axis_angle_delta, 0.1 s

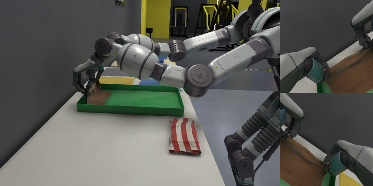R 993 79 91, 0 0 -100, 100 7 0, 0, tips 21 53 151, 30 65 154, 6 66 153. L 994 279 93, 1 0 -100, -100 2 -1, 0, tips 21 -49 152, 30 -67 154, 6 -64 153. Base. Camera 639 1406 465, 7 -95 -32, -100 -8 2

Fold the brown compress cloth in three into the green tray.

right position: 0.5 0.1 -0.9; thumb: 0.2 1.1 -0.4; index: 0.0 -0.9 -0.3; middle: 0.0 -0.3 -0.1
left position: 0.6 0.0 -1.0; rotation: -0.95 -0.30 0.00 0.5; thumb: 0.2 -1.3 -0.5; index: -0.1 1.1 -0.4; middle: 0.0 0.2 -0.1
base: 0.0 0.0 0.0
